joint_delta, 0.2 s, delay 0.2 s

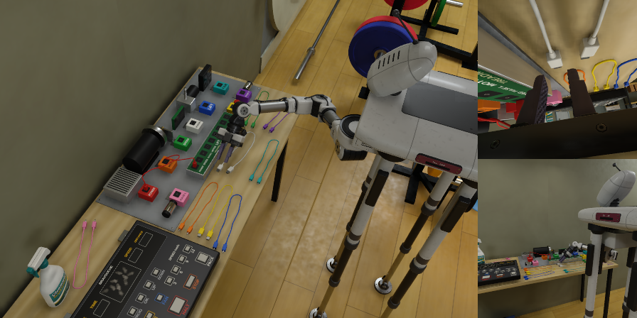R joints 62 72 -87 105 107 -66 130, 736 78 897, 5 71 -71, -100 8 0, 26. Torso joints 645. Base. Camera 209 1309 2415, 23 -62 -75, -92 -39 4

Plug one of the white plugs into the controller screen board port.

R489478478492472519497500 B500500500
